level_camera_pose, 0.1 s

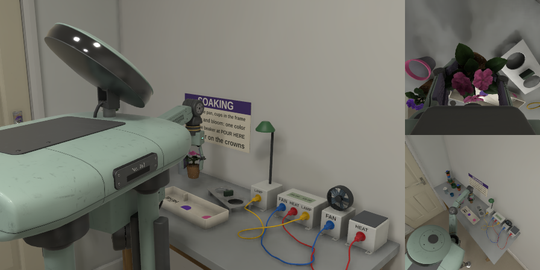R -38 487 1519, 0 100 0, 92 0 -40, 62. Base. Camera 603, 0 23 97, 100 0 0
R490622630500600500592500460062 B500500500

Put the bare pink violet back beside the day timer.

R491622628500600500592500460057
